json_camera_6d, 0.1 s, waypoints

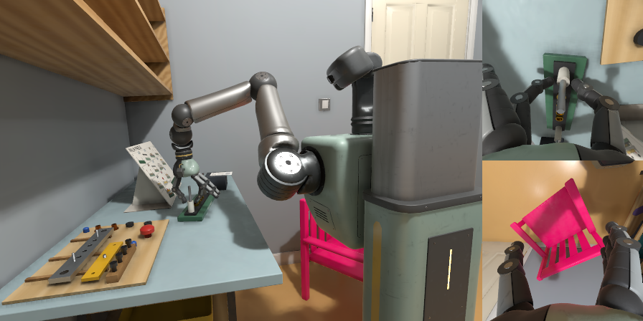R 637 -17 1200, 6 99 15, -96 9 -26, 126, tips 0 -75 145, 23 74 147, 0 74 147, -23 74 147. L -184 138 876, 10 98 16, -99 9 8, 28, tips 0 24 145, 23 -101 131, 0 -22 147, -23 -98 132. Base. Camera 338, -6 -99 -15
{"right": {"position": [0.637, -0.017, 1.200], "rotation": [0.268, 0.131, -0.955, -0.962, 0.094, -0.257], "gripper": 0.126, "thumb": [0.000, -0.075, 0.145], "index": [0.023, 0.074, 0.147], "middle": [0.000, 0.074, 0.147], "ring": [-0.023, 0.074, 0.147]}, "left": {"position": [-0.184, 0.138, 0.876], "rotation": [-0.067, 0.167, -0.984, -0.992, 0.093, 0.083], "gripper": 0.028, "thumb": [0.000, 0.024, 0.145], "index": [0.023, -0.101, 0.131], "middle": [0.000, -0.022, 0.147], "ring": [-0.023, -0.098, 0.132]}, "base": [0.000, 0.000, 0.000]}

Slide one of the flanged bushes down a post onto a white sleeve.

{"right": {"position": [0.637, -0.017, 1.199], "rotation": [0.268, 0.132, -0.954, -0.962, 0.094, -0.257], "gripper": 0.126, "thumb": [0.000, -0.075, 0.145], "index": [0.023, 0.074, 0.147], "middle": [0.000, 0.074, 0.147], "ring": [-0.023, 0.074, 0.147]}, "left": {"position": [-0.192, 0.085, 0.866], "rotation": [-0.077, 0.169, -0.983, -0.991, 0.091, 0.094], "gripper": 0.027, "thumb": [0.000, 0.024, 0.145], "index": [0.023, -0.102, 0.130], "middle": [0.000, -0.021, 0.147], "ring": [-0.023, -0.101, 0.130]}, "base": [0.000, 0.000, 0.000]}
